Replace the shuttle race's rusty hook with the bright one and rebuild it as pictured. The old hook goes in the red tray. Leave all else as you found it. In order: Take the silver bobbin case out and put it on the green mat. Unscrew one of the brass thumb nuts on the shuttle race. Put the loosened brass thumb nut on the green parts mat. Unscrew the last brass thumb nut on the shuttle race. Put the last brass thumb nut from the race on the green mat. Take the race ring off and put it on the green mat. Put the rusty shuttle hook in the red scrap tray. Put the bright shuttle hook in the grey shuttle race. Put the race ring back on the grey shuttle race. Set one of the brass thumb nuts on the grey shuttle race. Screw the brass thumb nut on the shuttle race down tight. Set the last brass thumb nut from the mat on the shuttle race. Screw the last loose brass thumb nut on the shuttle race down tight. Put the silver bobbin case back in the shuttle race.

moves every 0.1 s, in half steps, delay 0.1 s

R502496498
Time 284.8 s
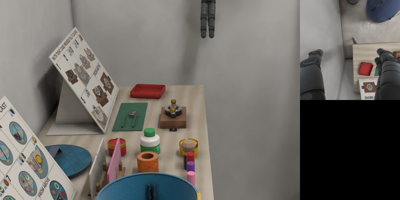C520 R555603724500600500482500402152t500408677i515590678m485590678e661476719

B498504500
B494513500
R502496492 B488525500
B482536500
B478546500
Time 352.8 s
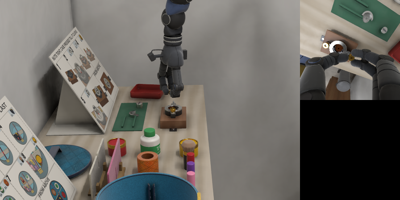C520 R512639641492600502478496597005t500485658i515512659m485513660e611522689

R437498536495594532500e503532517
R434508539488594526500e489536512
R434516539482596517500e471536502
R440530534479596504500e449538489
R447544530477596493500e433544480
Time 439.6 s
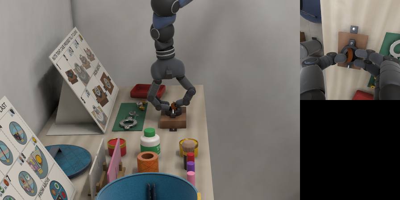C520 R514648630510600500401510502018t500480655i515522659m485521658e590517684

Rt500493505
Rt500492505m500503501
Rt500494503i500502501m500502501
Rt500499501
R502498498t500503499
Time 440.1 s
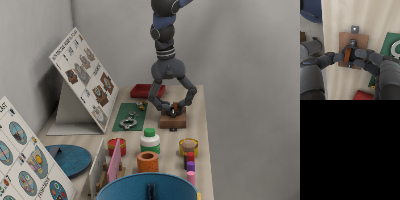C520 R515648630511599500401511502026t500473660i515522659m485522659e590517683

R504496499500502500500t500506498i500500501m500500501
R506496499500504500500t500507497i500498500m500498500
R509496498t500507497i500496499m500496499
R509496498
Rt500504499i500497499m500497499
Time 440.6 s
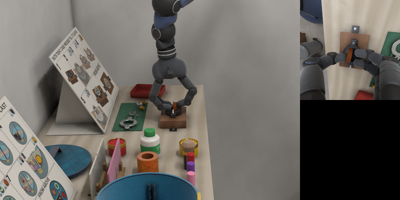C520 R516648630510599500401510503017t500480657i515520659m485520659e591518684

Ri500497499m500497499
Rt500497502i500501501m500501501
Rt500499501i500499501m500499501
R502496498t500502502i500497502m500497502
hold
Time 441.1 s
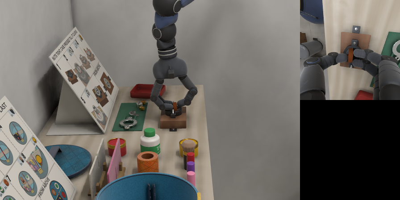C520 R516647630511599500401511503013t500482657i515518659m485518659e591517684

Rt500499500i500501500m500501500
Rt500501499i500499499m500499499
Rt500504497i500497498m500497498
Rt500506497i500495498m500495498
hold
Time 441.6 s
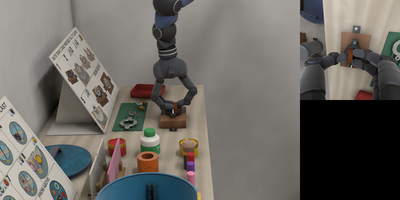C520 R516647630511599500401511503009t500485657i515516659m485516660e591517685

R503496496t500504499
hold
hold
R502496498i500495498m500495498
R500492498
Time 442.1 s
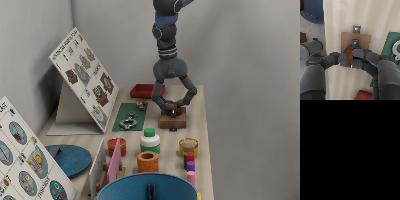C520 R516647630511599500401511503006t500486657i515515659m485515659e591517685

R500488498
R498484498
R498482498
R498478498
R500476498
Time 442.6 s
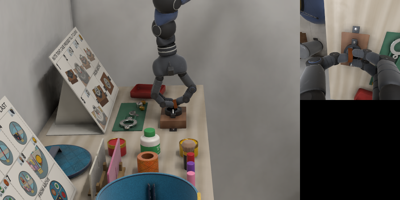C520 R516645630510599500401510503006t500486657i515515659m485515659e592516684

R500476498e503488496
R500480498
R501486496
hold
hold
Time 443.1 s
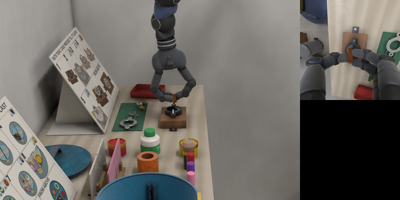C520 R516640630510599500401510503006t500486657i515514659m485515659e593513684

hold
hold
R502488498
R500478500500496500500
R498470508499474504500
R494468521498448508500e521480506
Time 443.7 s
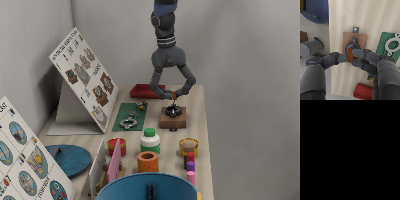C520 R515637630510599500401510500006t500486657i515514659m485515659e593512684

R485472542498428512500e530478511
R477478559501418515500e536484516
R475484572505416513500e537492520
R471488578507418514500e535494520
R469494579508418512500e531498519
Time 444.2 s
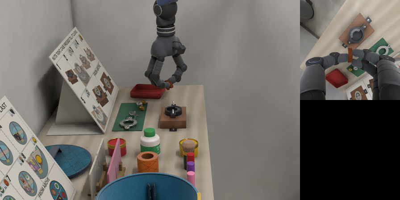C520 R510632646498600504424501435006t500486657i515514659m485515659e602507687

R469496579511420508500e524500513
R471498582511420506500e518500510
R468500583515418507500e518500510
R468500583516418510500e520502512
R469504581518420510500e518504512
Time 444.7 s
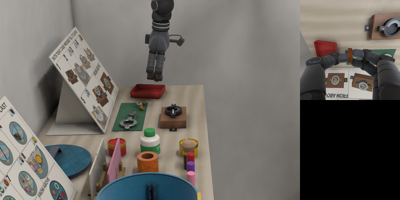C520 R500632668486599507489506401006t500486657i515514659m485515659e609506690

R469506581521420508500e517516518
R471510580521420506500e514528521
R471518580520422502500e508540522
R469522577520422500500e498542518
R475530562519420498500e491542514
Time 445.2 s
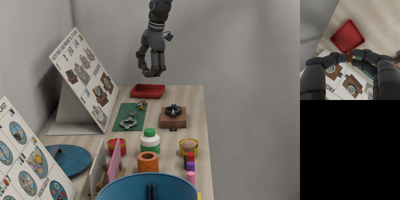C520 R491636691476597509558522422006t500486657i515514659m485515659e613509694

R482532545517418495500e488536510
R490530527515430495500e489544512
R496522511511448496500e497548516
R502514502506470499500e499538514
Re498522508
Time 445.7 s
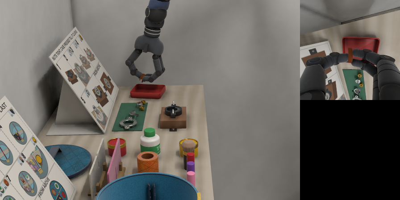C520 R488644700475597506593525473006t500486657i515514659m485515659e611519698

hold
hold
hold
R500510498e493524505
R501524496e494544511
